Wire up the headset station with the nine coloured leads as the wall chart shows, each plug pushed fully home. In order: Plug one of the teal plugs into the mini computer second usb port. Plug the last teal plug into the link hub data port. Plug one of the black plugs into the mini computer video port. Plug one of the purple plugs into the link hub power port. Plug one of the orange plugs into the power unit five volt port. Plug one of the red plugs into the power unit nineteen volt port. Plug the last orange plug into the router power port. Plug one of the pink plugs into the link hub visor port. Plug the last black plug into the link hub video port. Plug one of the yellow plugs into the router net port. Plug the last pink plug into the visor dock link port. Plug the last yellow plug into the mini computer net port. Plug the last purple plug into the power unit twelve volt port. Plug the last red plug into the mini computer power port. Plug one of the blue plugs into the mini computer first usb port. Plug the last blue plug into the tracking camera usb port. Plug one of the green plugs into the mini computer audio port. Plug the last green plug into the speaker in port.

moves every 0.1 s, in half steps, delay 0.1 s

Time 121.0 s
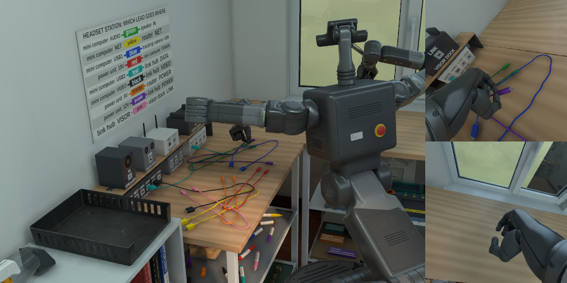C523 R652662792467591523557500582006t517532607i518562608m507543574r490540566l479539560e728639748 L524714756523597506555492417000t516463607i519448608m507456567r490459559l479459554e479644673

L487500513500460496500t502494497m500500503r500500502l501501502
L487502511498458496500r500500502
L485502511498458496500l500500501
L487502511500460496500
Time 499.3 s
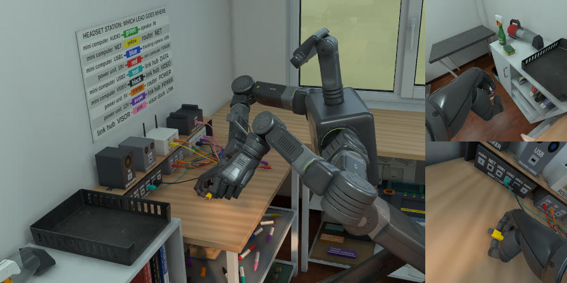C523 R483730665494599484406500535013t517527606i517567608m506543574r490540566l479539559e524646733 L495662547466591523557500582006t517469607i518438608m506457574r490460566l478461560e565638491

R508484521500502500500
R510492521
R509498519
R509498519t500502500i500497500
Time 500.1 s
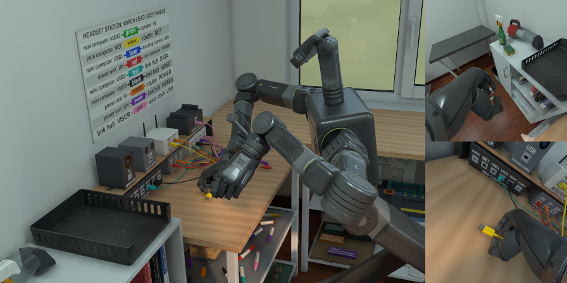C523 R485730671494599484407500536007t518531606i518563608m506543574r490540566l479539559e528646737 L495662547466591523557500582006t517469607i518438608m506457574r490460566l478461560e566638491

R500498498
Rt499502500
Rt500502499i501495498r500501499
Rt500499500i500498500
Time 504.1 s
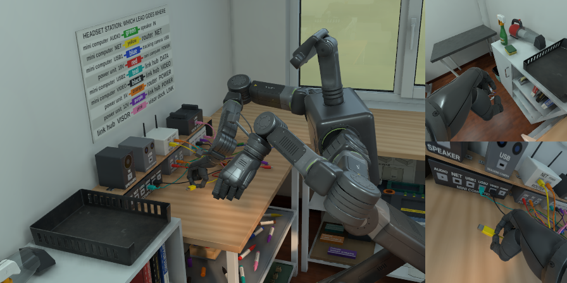C523 R470720665484597484429500570000t518538606i519552608m506545563r490543556l478542551e517643724 L498662543466591522553500585006t517469607i518438608m506457574r490460566l478461560e571638490

B499500560
B499500568
B499500571
B499500571
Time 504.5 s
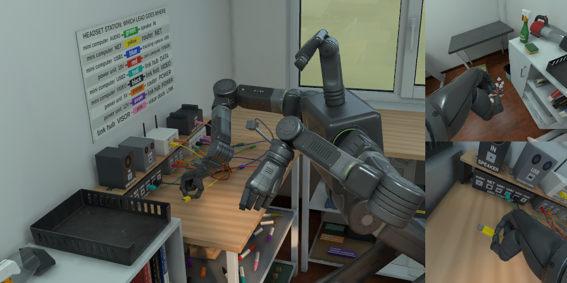C523 R466720640487597481417500556000t518538606i519552608m506545563r490543556l478542551e500643707 L516662525462591515537500593006t517469607i518438608m506457574r490460566l478461560e597638487

B499500565
B499500555
B499500541
B499501525
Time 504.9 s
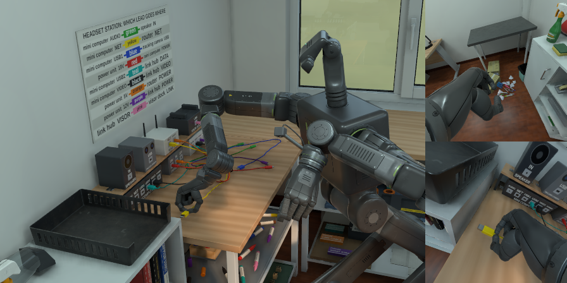C523 R466720618491597480409500542000t518538606i519552608m506545563r490543556l478542551e489643690 L534662513460591509521500598006t517469607i518438608m506457574r490460566l478461560e620638488

hold
hold
hold
hold
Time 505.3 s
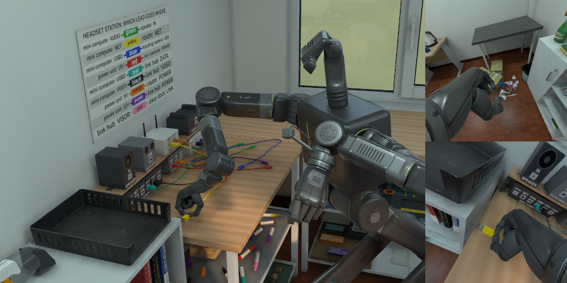C523 R466720615491597480408500540000t518538606i519552608m506545563r490543556l478542551e488643688 L536662512460591508520500598006t517469607i518438608m506457574r490460566l478461560e623638489

hold
hold
R483498515
R464500525500504500500
R453500533498518500500
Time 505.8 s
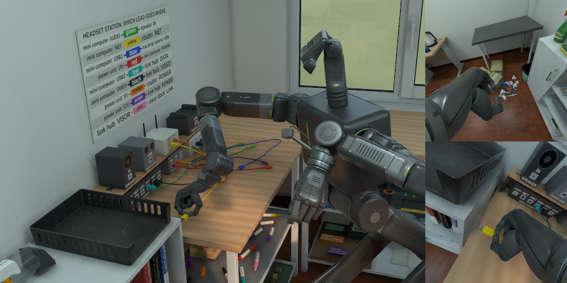C523 R463720618491597480409500541000t518538606i519552608m506545563r490543556l478542551e488643690 L536662512460591508520500598006t517469607i518438608m506457574r490460566l478461560e622638489

R460500529496530502500
R466500528496538502500
R470500524496538502500
R472500524498540502500
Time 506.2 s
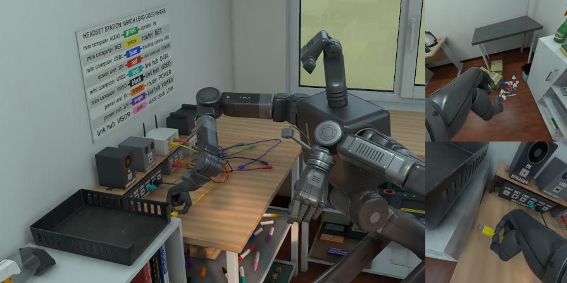C523 R455720623486597480420501560000t518538606i519552608m506545563r490543556l478542551e488645690 L536662512460591508520500598006t517469607i518438608m506457574r490460566l478461560e622638489

R476498524498542504500
R480500523498542504500
R480500523496540504500
R480500523496540504500
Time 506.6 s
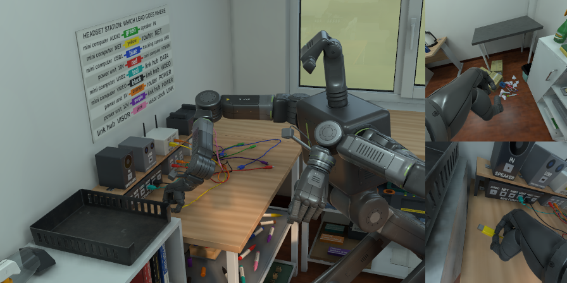C523 R450721627478596483440501580000t518538606i519552608m506545563r490543556l478542551e488647687 L536662512460591508520500598006t517469607i518438608m506457574r490460566l478461560e623638489

R482500523498540504500
R484500523498540504500
R486500525498540504500
R486500525498540504500
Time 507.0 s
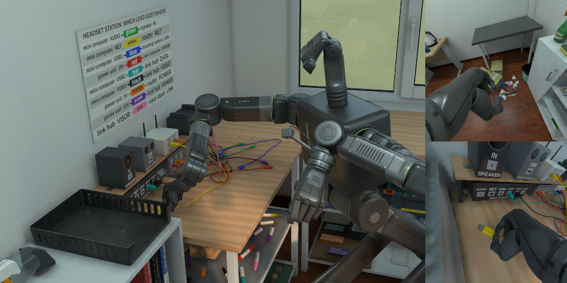C523 R446721632472595488464501593000t518538606i519552608m506545563r490543556l478542551e487649684 L536662512460591508520500598006t517469607i518438608m506457574r490460566l478461560e623638489

R486502525498542504500
R486502525500540504500
R488500527500540504500
R488500527500540504500
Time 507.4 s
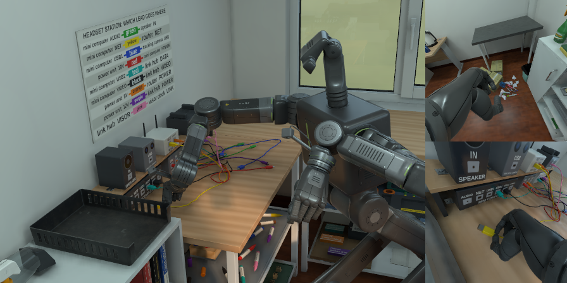C523 R443721637467594496492501600000t518538606i519552608m506545563r490543556l478542551e487651681 L536662512460591508520500598006t517469607i518438608m506457574r490460566l478461560e623638489

R486502529498542504500
R486504529500542504500
R484504531500540504500e499504484
R484506533500540504500e498494480
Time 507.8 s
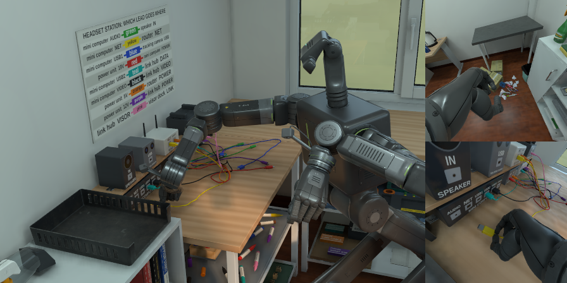C523 R440722642465594505520502598000t518538606i519552608m506545563r490543556l478542551e487654679 L536662512460591508520500598006t517469607i518438608m506457574r490460566l478461560e623638489

R479506535500540504500e499494480
R476508532500536504500
R470510530502528504500
R466516526502516502500
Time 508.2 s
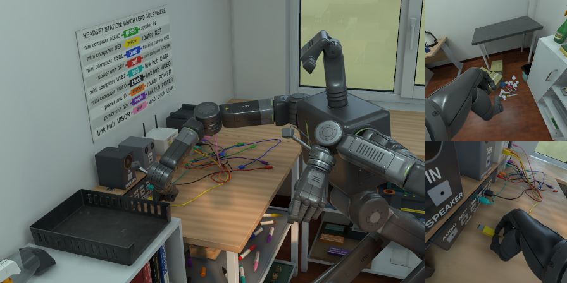C523 R436724648465593513542503591000t518538606i519552608m506545563r490543556l478542551e487653676 L536662512460591508520500598006t517469607i518438608m506457574r490460566l478461560e623638489

R467516518500506500500
R475508512
R485502507
hold
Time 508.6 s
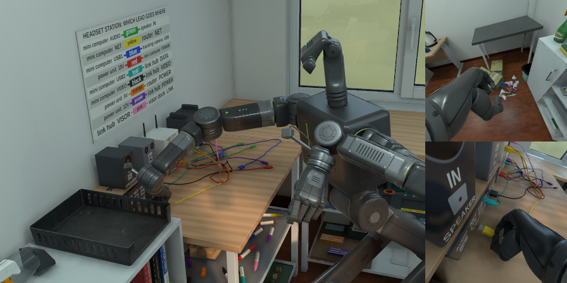C523 R429727651466593515546503589000t518538606i519552608m506545563r490543556l478542551e487657671 L536662512460591508520500598006t517469607i518438608m506457574r490460566l478461560e623638489

R498498504500500502500
R500498502
hold
hold
R500498502500502504500
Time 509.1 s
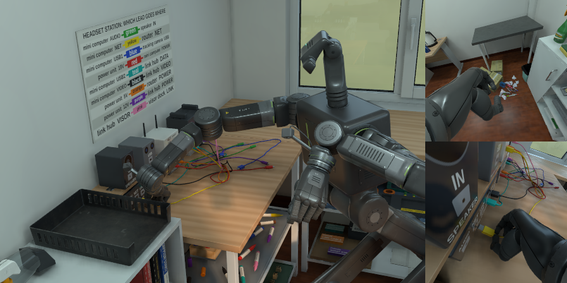C523 R429727652465592515546503589000t518538606i519552608m506545563r490543556l478542551e487657671 L536662512460591508520500598006t517469607i518438608m506457574r490460566l478461560e623638489

R500498504499502508500
R498500506497504510500
R498500506497504508500
R496500504
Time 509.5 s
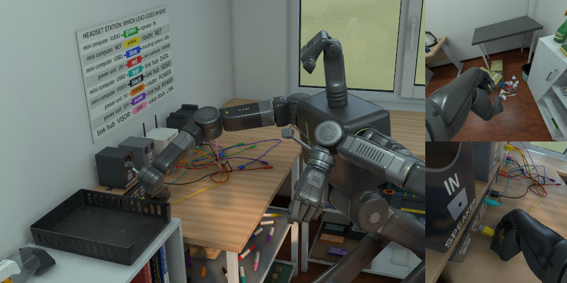C523 R428727652460591515548506588000t518538606i519552608m506545563r490543556l478542551e487657673 L536662512460591508520500598006t517469607i518438608m506457574r490460566l478461560e623638489

R496498504500500502500
R496498504
R498498504
R498498502
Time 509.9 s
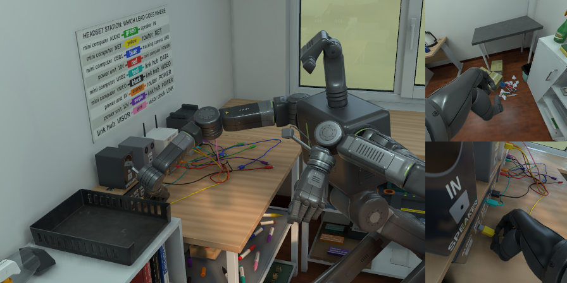C523 R427727652460590515548507588000t518538606i519552608m506545563r490543556l478542551e487657672 L536662512460591508520500598006t517469607i518438608m506457574r490460566l478461560e623638489

R498496502
Rt503518489i504483489
Rt503521486i504481486
R498494502t504523483i505479483
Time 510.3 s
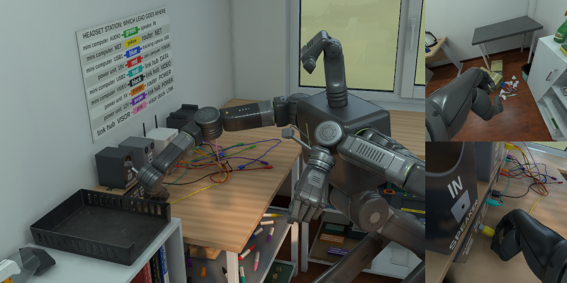C523 R427727652460590515548507588000t517538606i519552608m506545563r490543556l478542551e487657672 L536662512460591508520500598006t517469607i518438608m506457574r490460566l478461560e623638489

Rt504526480i506477480
R498494502t505528477i507475477r500501500
Rt505529476i507474475
R498496504
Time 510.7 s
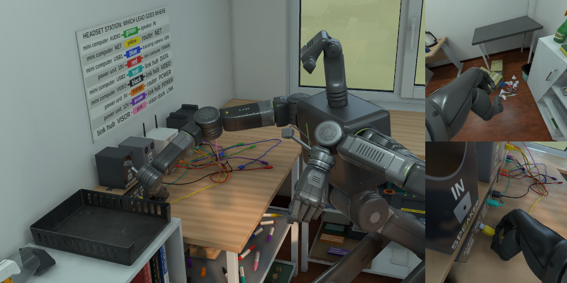C523 R427726652459590515548507588000t517539606i519552608m506545563r490543556l478542551e487657672 L536662512460591508520500598006t517469607i518438608m506457574r490460566l478461560e623638489

Rt505527478i507475477
R498494504t505525481i506476480
R498492504t504522484i505478483m500500501r500500501l500499501
R498488506t504520486i505480485r500499501
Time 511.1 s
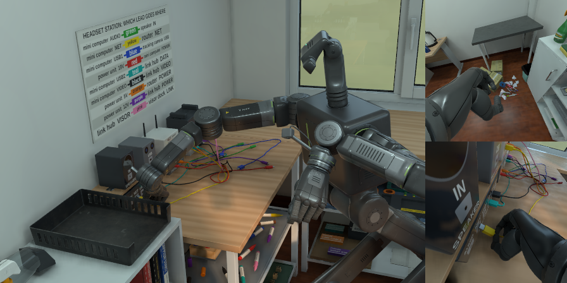C523 R427726652460590515548507588000t517539607i519552608m506545563r490543556l478542551e487656672 L536662512460591508520500598006t517469607i518438608m506457574r490460566l478461560e623638489

R496484506t503518488i504482487m500499502r500499502l501499502
R496482506500500502500
R494480506
R493480508502500504500
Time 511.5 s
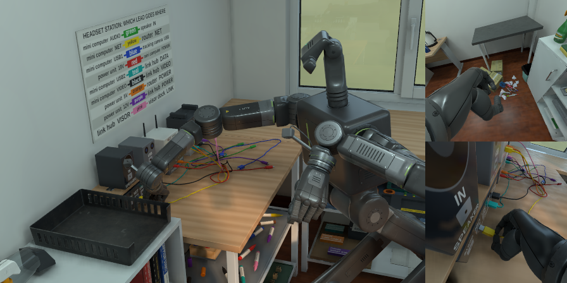C523 R427724652460590515547507588000t516539607i519553609m506544565r490542558l479541553e487656672 L536662512460591508520500598006t517469607i518438608m506457574r490460566l478461560e623638489

R491480507t505520486i504480485m500500501l500500501
hold
Rt506521485i505479484
hold
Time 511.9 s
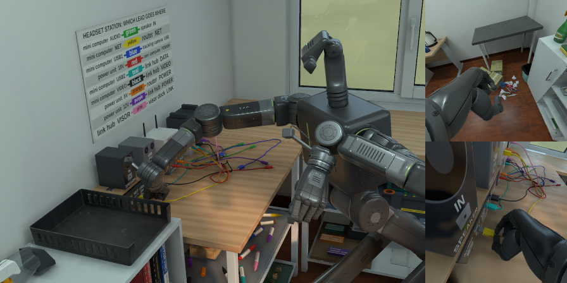C523 R427722652459590516547506588000t515539607i519553609m506544565r490542558l478541553e487654673 L536662512460591508519500598006t517469607i518438608m506457574r490460566l478461560e622638489

Rt506522484i505478483
hold
Rt506523483i505478482l500500499
Ri506477481
R491494507t507524482
R498498504t507525481i506476480m500500499
R502500502
R506504502t507526480i506476479r500500499
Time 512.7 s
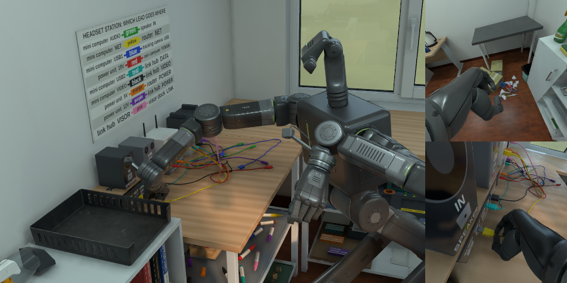C523 R427722652458589516547507588000t515539607i519552609m506544565r490542558l478541553e487654673 L536662512460591508520500598006t517469607i518438608m506457574r490460566l478461560e622638489

R510506501t506523483i505478482
Rt506521485i505481484
R504498500t505518488i504483487m500500501r500500501
Rt504515490i503485489m500500502l501500501
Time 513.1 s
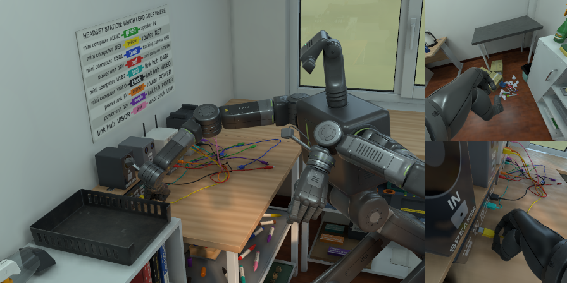C523 R428723652458589516547507588000t515539607i519552609m507544565r490542557l478541552e487655674 L536662512460591508520500598006t517469607i518438608m506457574r490460566l478461560e623638489

Rt504512493i503488492r500499502l501500502
Rt504509495i502491494m500500502r500499502
Rt503506497i501494496m500500503r500499502l500499502
hold
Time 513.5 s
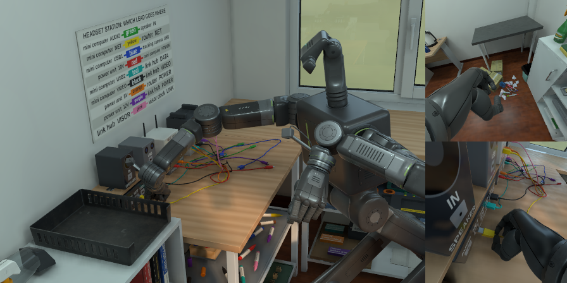C523 R428724652458589516547507588000t515538607i519552609m507544566r490541560l479541554e487655674 L536662512460591508520500598006t517469607i518438608m506457574r490460566l478461560e623638489

Rm500500503r500500502l500499502
Rt503507496i502493496
Rt503508495i502492495
Rt503509495
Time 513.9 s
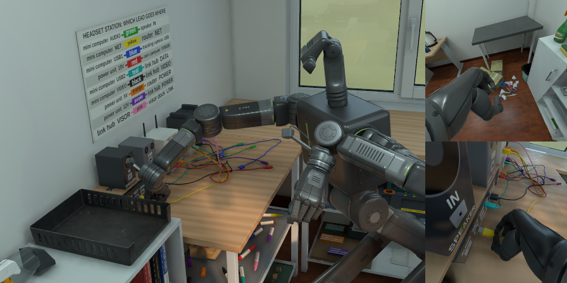C523 R428723652458589516547507588000t516537608i520552609m507544570r490541562l478539556e487655674 L536662512460591508520500598006t517469607i518438608m506457574r490460566l478461560e623638489

hold
Rt502510494i498491494
hold
R500500502500502502500t503511494i499490494m500500499
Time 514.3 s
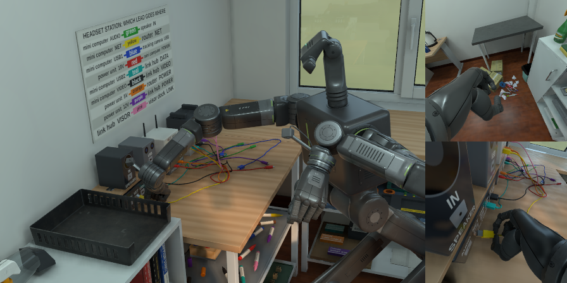C523 R428723652458589516547507588000t516538607i523551608m507544570r490541562l478539556e487655674 L536662512460591508520500598006t517469607i518438608m506457574r490460566l478461560e623638489

R502506504500504502500
R502512504498506502500t503510495i501491494l501500499
R502512504498506502500t503506497i501494496
R502512504498506502500
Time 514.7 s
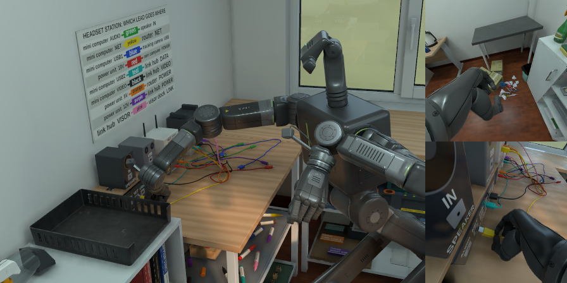C523 R428725653458589516550508586000t515538607i519552609m507544569r490541562l479539556e487656673 L536662512460591508520500598006t517469607i518438608m506457574r490460566l478461560e623638489

R504512504m500500501l500500501
R502510504500504500500
R502504504t503508496i502493495
R502500502500502500500
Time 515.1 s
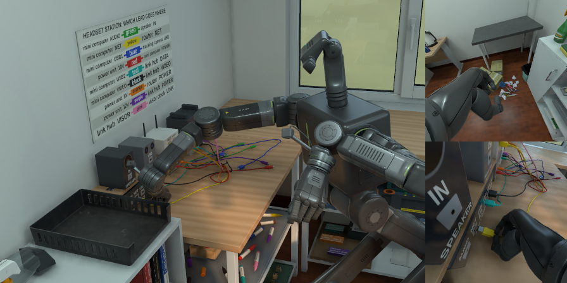C523 R428728653458589518552508585000t516537607i519552609m507544570r490541562l479539556e487658673 L536662512460591508520500598006t517469607i518438608m506457574r490460566l478461560e623638489

R502496502t503509496i502492495
hold
Rt502510494i498491494
hold
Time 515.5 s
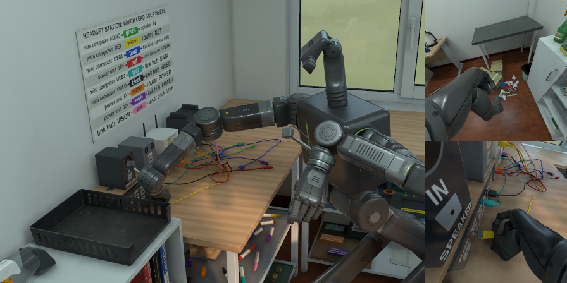C523 R428728653458589518553508585000t516538607i525551608m507544570r490541562l479539557e487657673 L536662512460591508520500598006t517469607i518438608m506457574r490460566l478461560e623638489

Rt503511494m500500499l500500499
hold
R502496502t504507496i499493495
R502484502t504505497i499494496m500500501
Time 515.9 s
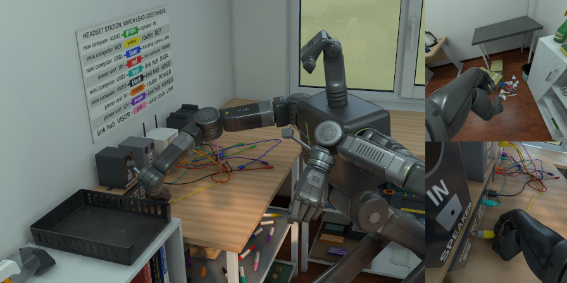C523 R428728653458589518553508585000t514538607i521552608m507544569r490541562l478539556e487657673 L536662512460591508520500598006t517469607i518438608m506457574r490460566l478461560e623638489

R502472500i500495497l501500501
R508468497498494498500t504502498i500499498m500500502r500499501
R515474493498488494500t503497500i499506499m499500502r500500502l500500502
R523480492497478490500t503494501i499510499m499500502
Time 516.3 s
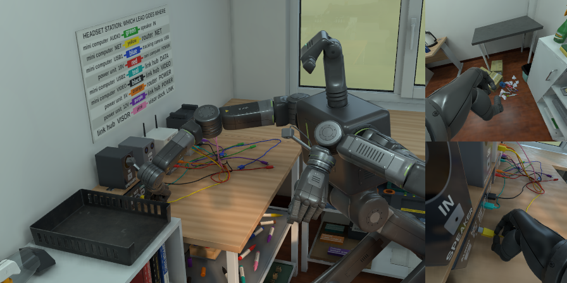C523 R429724653458589517552508585000t515537607i519552608m507544570r490541562l479539556e487655674 L536662512460591508520500598006t517469607i518438608m506457574r490460566l478461560e623638489

R525484488497472488500t502494500i499510500m500500502r500500502l500500502
R527488488497466486500t500496499m500500502
R525488486497464484500i500502500m500500502r500500502
R525490488499464482500r500499501l500500501
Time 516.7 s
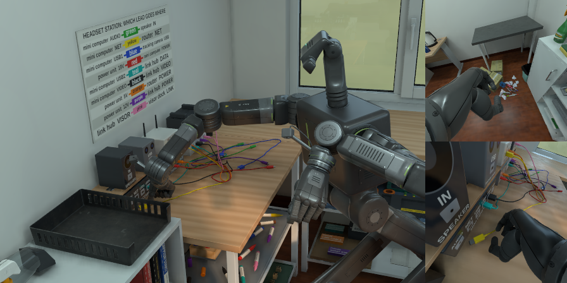C523 R433721650463592508536506593006t518532607i518563608m506544573r490541565l479539559e487651680 L536662512460591508520500598006t517469607i518438608m506457574r490460566l478461560e623638489

R525490486501464482500
R527492486501464482500
R527492486501464482500
R527490486503466484500
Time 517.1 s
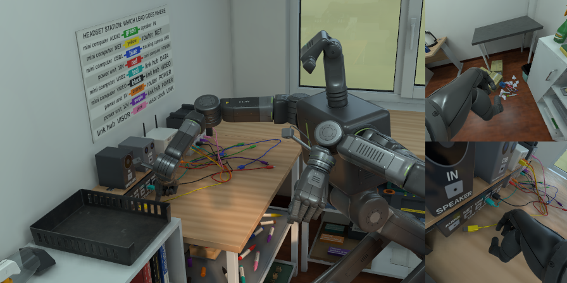C523 R440719646475597500510503600007t517531606i518563608m506544574r490540566l478539559e487648684 L536662512460591508520500598006t517469607i518438608m506457574r490460566l478461560e623638489

R529490486503472488500
R529492484503482492500
R525494486502490494500
R517496491
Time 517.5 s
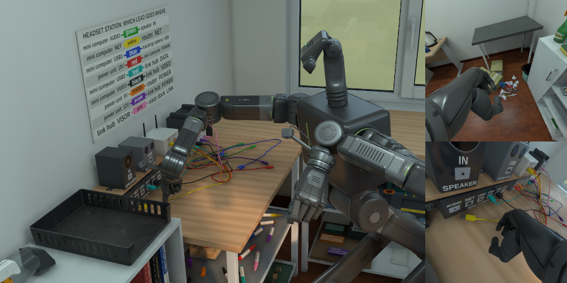C523 R445718643483598498492501600007t517531606i518563608m506544574r490540566l478539559e487646685 L536662512460591508520500598006t517469607i518438608m506457574r490460566l478461560e623638489

R508496497500498500500
hold
hold
hold
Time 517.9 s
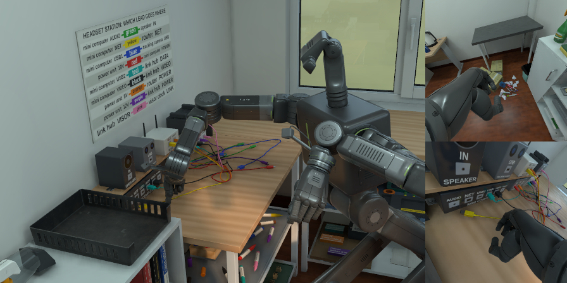C523 R447717642483599498491500600007t517531606i518563608m506544574r490540566l478539559e487646685 L536662512460591508520500598006t517469607i518438608m506457574r490460566l478461560e623638489

R483502509500496500500
R467506516500490500500
R456510525500480500500
R454512531500470500500
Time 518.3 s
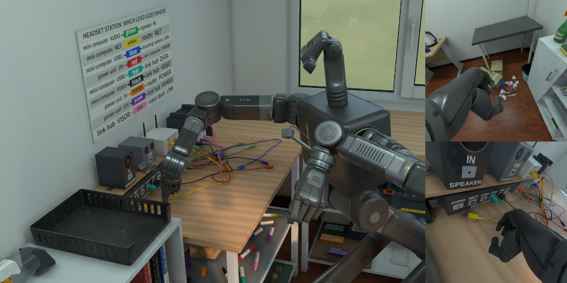C523 R441719644484599497484500599007t517531606i518563608m506544574r490540566l478539559e487646686 L536662512460591508520500598006t517469607i518438608m506457574r490460566l478461560e623638489

R453514535500466500500
R455518535500466500500
R460520531500470500500
R464524529500476502500
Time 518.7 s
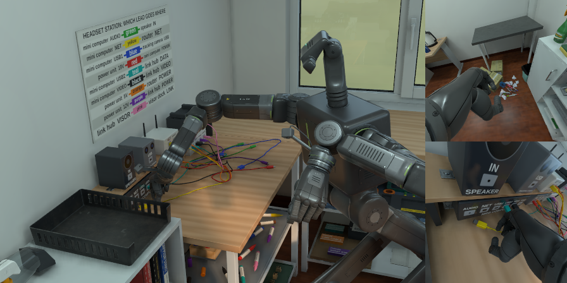C523 R432723650485599494462500593007t517531606i518563608m506544574r490540566l478539559e489647692 L536662512460591508520500598006t517469607i518438608m506457574r490460566l478461560e623638489

R472524520500486502500
R483524513
R492522503
R496518500
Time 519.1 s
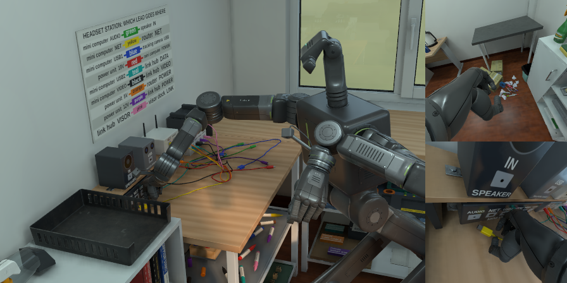C523 R428728653485599493457500590007t517531606i518563608m506544574r490540566l478539559e489650693 L536662512460591508520500598006t517469607i518438608m506457574r490460566l478461560e623638489

R498514498
R498508500
hold
hold
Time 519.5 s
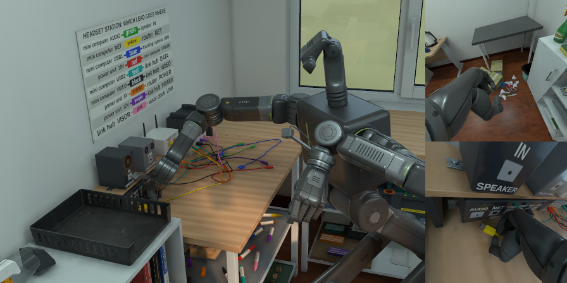C523 R427730653485599493457500590007t517531606i518563608m506544574r490540566l478539559e488651691 L536662512460591508520500598006t517469607i518438608m506457574r490460566l478461560e623638489

R502498502
Rt500504500i500495500
hold
Ri500495500
Rt500502500i500495500
Ri501495500
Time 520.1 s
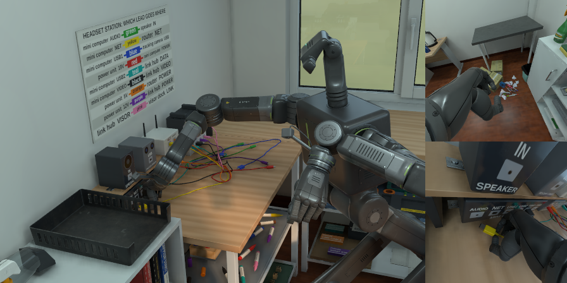C523 R427730653485599493457500590001t518535606i518559608m506544574r490540566l478539559e489651691 L536662512460591508520500598006t517469607i518438608m506457574r490460566l478461560e623638489

Rt500497500i500499500
Rt501509494i502490493m500500499r500501499l500500499
Rt503521486i504481485m500500497r500500497l501500497
Rt504528480i506476479
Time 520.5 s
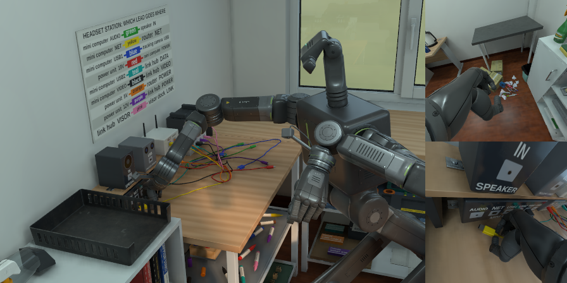C523 R427730653485599493457500590000t518537604i519553606m506543573r490540565l478539559e489651691 L536662512460591508520500598006t517469607i518438608m506457574r490460566l478461560e623638489

Ri506477482m500500497r500500497
Rt504526482m500500497r500500497l501500498
Rt505526481i506476481m500500497l500500498
Rt505527479i506475479m500500497r499500497l500500498
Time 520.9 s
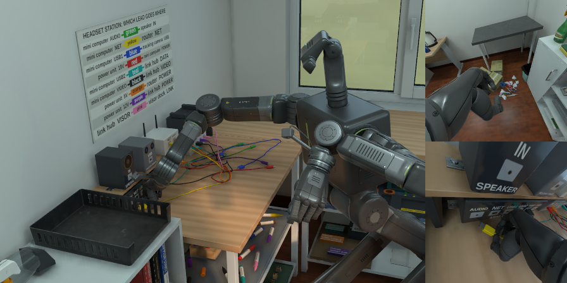C523 R427730653485599493457500590000t518538605i519553606m506544570r491540562l479539556e489651691 L536662512460591508520500598006t517469607i518438608m506457574r490460566l478461560e623638489

Rt505528478i507474478m500500497r499500497l500500498
hold
Rm500500497r500501498l500501498
R502494502
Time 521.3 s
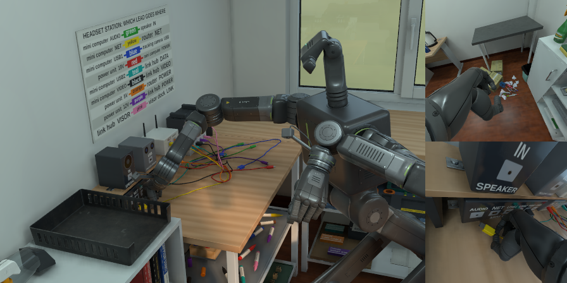C523 R427730653485599493457500590000t517539606i519554607m506544566r490540559l479539554e489651691 L536662512460591508520500598006t517469607i518438608m506457574r490460566l478461560e623638489

R502488502
R504488500498508502500t505528476i507473476m500501498r500501499l500501499
R508490497498516504500
R510494495497524508500
